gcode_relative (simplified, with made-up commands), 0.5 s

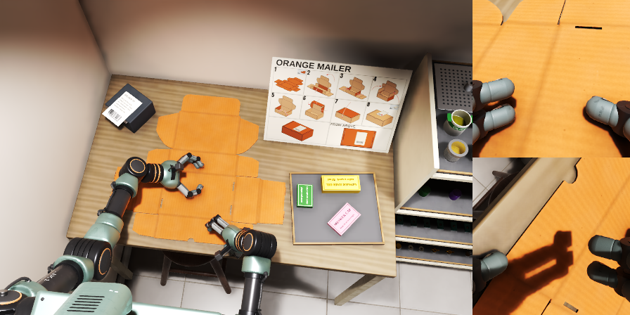R 404 -91 35, 26 52 -81, 56 60 57, 63, tips 0 -44 138, 12 36 136, -12 36 136. L 600 -6 14, 26 -79 -55, -97 -21 -15, 54, tips 0 35 133, 12 -36 136, -12 -36 136. Base. Camera 41 -193 1398, 42 5 -91, 12 -99 0

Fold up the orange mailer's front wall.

T1 G91 G1 X14.5 Y-0.4 Z31.5 A0.2 B0.0 C0.0 S47.5
T1 M100 (thumb) 0.0 5.8 -2.3
T2 G91 G1 X0.0 Y0.0 Z0.0 A0.0 B0.0 C0.0 S62.0
T2 M100 (middle) 0.0 0.8 -1.1
